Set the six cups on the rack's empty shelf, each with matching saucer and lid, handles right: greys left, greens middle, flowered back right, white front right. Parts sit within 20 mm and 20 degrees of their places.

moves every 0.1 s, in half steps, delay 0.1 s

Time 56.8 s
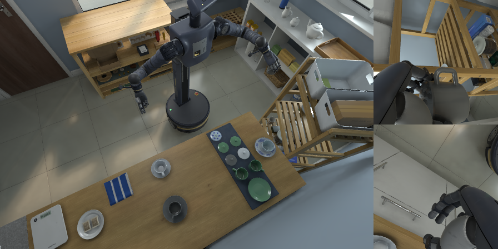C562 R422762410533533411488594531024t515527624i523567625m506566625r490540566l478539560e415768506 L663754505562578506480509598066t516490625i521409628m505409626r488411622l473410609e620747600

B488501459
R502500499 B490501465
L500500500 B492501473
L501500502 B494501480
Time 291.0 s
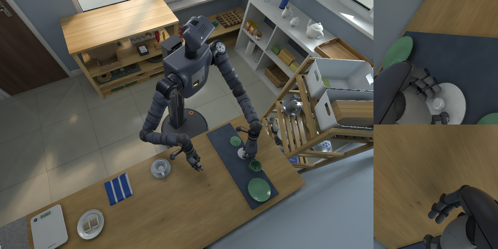C562 R521762311570533436476594522025t514527625i524566625m506567625r490540566l479539560e436764365 L600791346500600500511500599030t515475624i521429625m504432626r488431622l472427609e593754448

Lt500496500i500504500m500506500r500506500
Lt500496500i500504500m500506500l500505500
Lt500495500i500504500m500506500r500504500l500505500
Lt500495500i500504500m500506500r500505500l500505500
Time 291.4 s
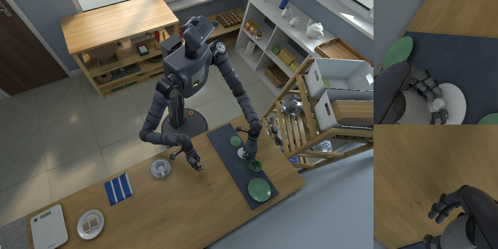C562 R521762311570533436476594522025t514527625i524566625m506567625r490540566l479539560e436764365 L600791346500600500511500599021t515472625i521434625m504438626r488437622l472432609e594754448

Lt500495500i500504500m500506500r500505500l500506500
Lt500501499i500504500m500506499r500505500l500506500
Lt500501499i500504500m500501499r500505500l500506500
Li500505500r500505500l500506500
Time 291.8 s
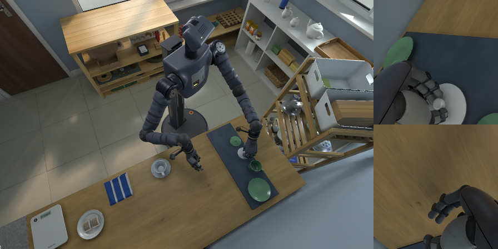C562 R521762311570533436476594522025t514527625i524566625m506567625r490540566l479539560e436764365 L600790346500600499511501599015t515471625i521439625m504443626r488443622l472440610e594754448

Li500505500r500505500l500506500
Li500505500
Lt500495500i500501500m500501500r500501500l501501500
Lt500490498i500503498m500502499
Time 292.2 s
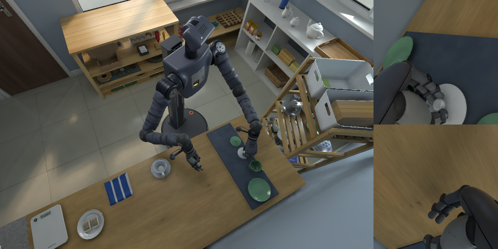C562 R521762311570533436476594522025t514527625i524566625m506567625r490540566l479539560e436764365 L600791346500600500511500599013t515471625i521442626m504443625r488448622l472446610e594754448

Lt501485496i500506497m500503499
Lm500504498
Lt501486496i499508497m500505498r500501500l500501500
hold
Li499509497
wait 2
